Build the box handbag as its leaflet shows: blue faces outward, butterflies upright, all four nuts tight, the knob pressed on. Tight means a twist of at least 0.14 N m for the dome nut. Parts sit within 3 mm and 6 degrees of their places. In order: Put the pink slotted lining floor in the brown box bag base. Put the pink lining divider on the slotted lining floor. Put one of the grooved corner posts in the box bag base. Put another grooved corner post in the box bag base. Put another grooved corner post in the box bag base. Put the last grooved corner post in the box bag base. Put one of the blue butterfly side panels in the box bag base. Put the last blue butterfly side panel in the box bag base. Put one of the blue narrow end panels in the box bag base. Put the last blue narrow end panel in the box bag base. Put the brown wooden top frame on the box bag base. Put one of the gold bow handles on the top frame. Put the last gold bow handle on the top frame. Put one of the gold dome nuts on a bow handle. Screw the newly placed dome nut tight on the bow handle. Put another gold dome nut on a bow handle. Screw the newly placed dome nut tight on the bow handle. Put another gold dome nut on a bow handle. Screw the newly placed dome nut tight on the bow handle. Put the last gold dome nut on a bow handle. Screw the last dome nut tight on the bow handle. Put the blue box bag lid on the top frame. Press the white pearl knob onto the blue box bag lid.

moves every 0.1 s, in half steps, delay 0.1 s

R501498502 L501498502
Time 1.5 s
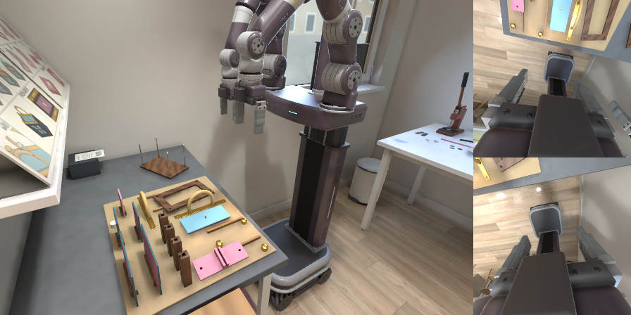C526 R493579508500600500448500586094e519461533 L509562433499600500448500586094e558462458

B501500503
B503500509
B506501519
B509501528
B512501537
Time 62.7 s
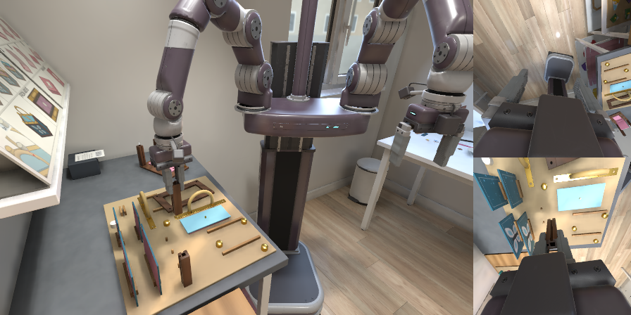C526 R458593399500600499579501561021e481475427 L604562377500600500400500499094e607462431

R483474628503488501500e487460569 Le500502500
R482474626503488501500
R482474626503488501500
R482474626503488501500
R483474628503488501500
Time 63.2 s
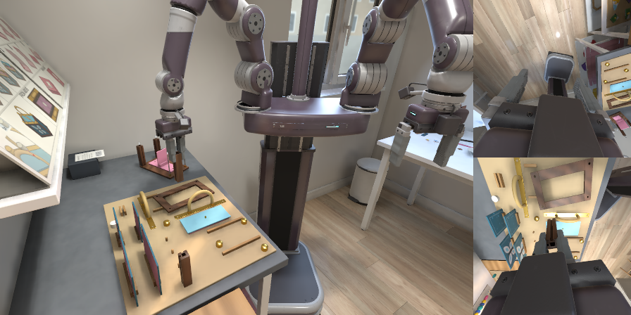C526 R453586432500600499572501569021e479466448 L604562377500600500400500499094e607462431

R483474628503488501500
R482474629503488501500
R483476628504488499500
R483476628504488499500
R480474627503488501500
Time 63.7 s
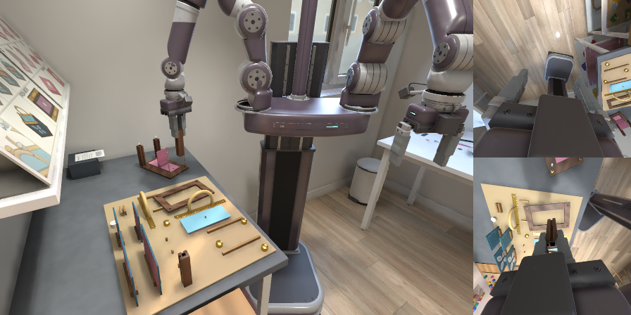C526 R448580465500600498564501577021e481461467 L604562377500600500400500499094e607462431

R482474626503488501500
R483476623503488498500
R483478616503488498500
R487492598503490501500
R490512577503492501500
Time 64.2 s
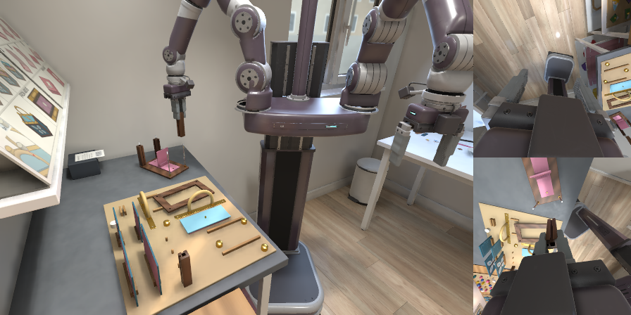C526 R443575495500600498556502583021e482461481 L604562377500600499400500499094e607462431

R493534553
R497550534502496499500
R500550517
R501540504
R501522502
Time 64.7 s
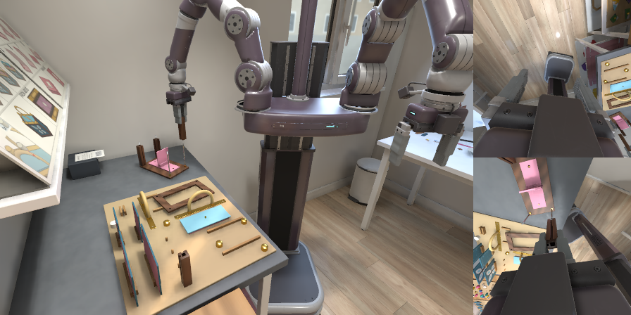C526 R442586503501600499553501585021e474468488 L604562377500600499400500499094e607462431

hold
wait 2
R502498499
hold
R503498498
R503498498
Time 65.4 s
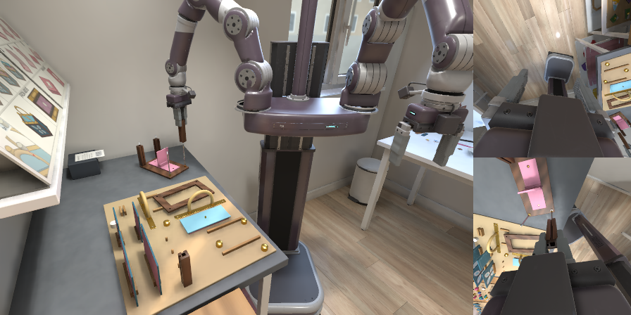C526 R442587503501600499553500585021e473469488 L604562377500600499400500499094e607462431

hold
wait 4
R500500500501500502500
R500502500
R501504502
R501506502
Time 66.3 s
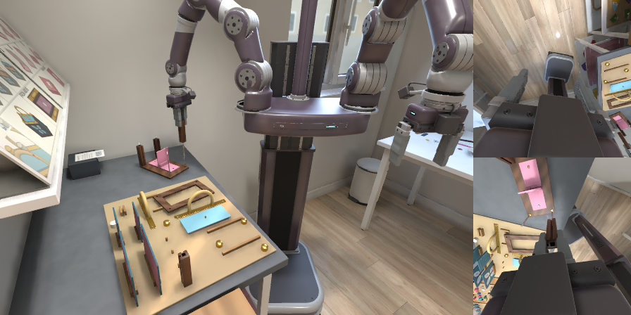C526 R441587503500600500553500585021e473469488 L604562377500600499400500499094e607462431

R503510501
R502516499
R502528499
R502540499
R503552501
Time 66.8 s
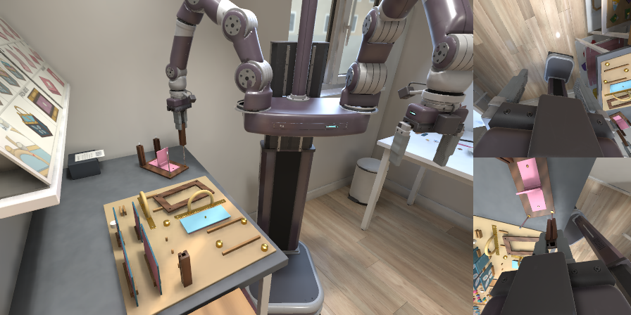C526 R441593503500600499553500585021e469474490 L604562377500600499400500499094e607462431

R501556502
R500558500
R502556499
R503554501
R503548501
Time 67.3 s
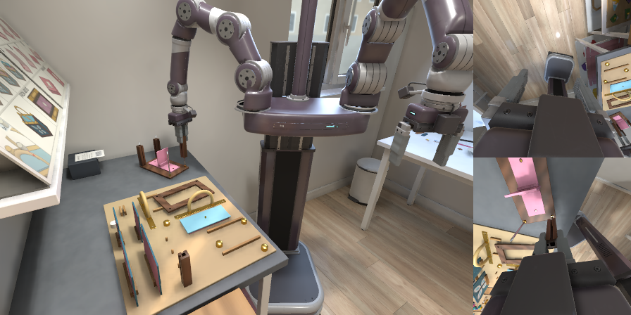C526 R441609503500600499553500585021e460486494 L604562377500600499400500499094e607462431

R502534499
R502520499
R503508501
hold
hold
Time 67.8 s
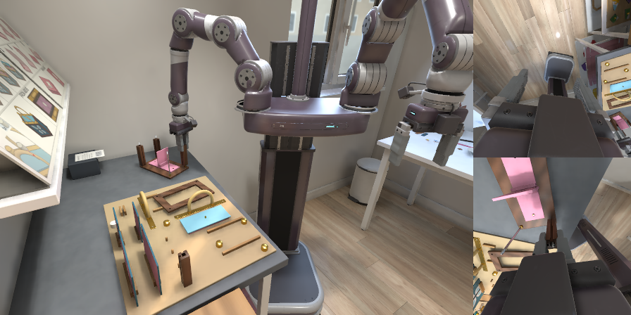C526 R441616503500600500553500585021e458491496 L604562377500600499400500499094e607462431

hold
R502500499
R502506499
R502508499
R503508501
R503508501
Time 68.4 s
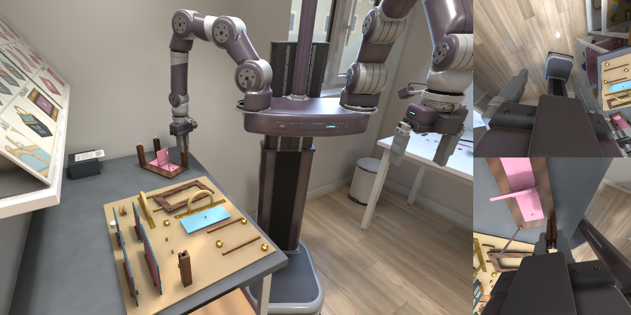C526 R442617503500600500553500585021e457492496 L604562377500600499400500499094e607462431

R502510499
R500508500
hold
R503498501
hold
